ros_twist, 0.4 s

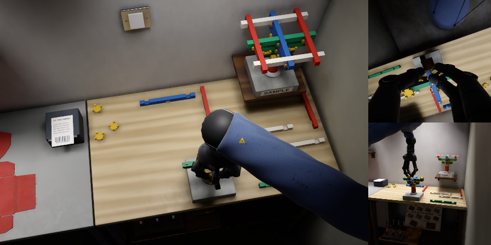R 599 -228 223, 0 5 -100, -8 100 5, 15, tips 0 -23 176, 15 21 178, -15 7 176. Base. Camera 169 -286 1343, 44 15 -88, 30 -95 -1

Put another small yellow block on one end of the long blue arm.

twist: {linear: {x: 0.001, y: -0.021, z: -0.012}, angular: {x: -0.01, y: 0.00, z: 0.09}}
gripper: {position: 0.000}
thumb: {thumb_x: 0.000, thumb_y: 0.000, thumb_z: 0.000}
index: {index_x: 0.000, index_y: 0.000, index_z: 0.000}
middle: {middle_x: 0.000, middle_y: 0.000, middle_z: 0.000}
cmd_vel: {linear: {x: 0.000, y: 0.000}, angular: {z: 0.000}}
